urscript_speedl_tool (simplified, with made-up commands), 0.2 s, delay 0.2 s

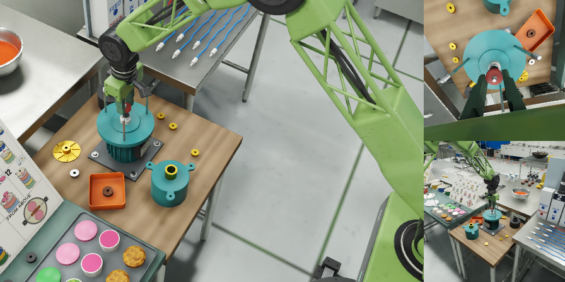R -118 990 870, 0 100 0, -46 0 -89, 31. Base. Camera 1190, 10 78 62, 99 -12 0

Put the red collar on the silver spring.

speedl(in_tool([0.000, 0.000, 0.052, 0.00, 0.00, 0.00]), a=5)
rq_move(253)
set_base([0.000, 0.000, 0.00])
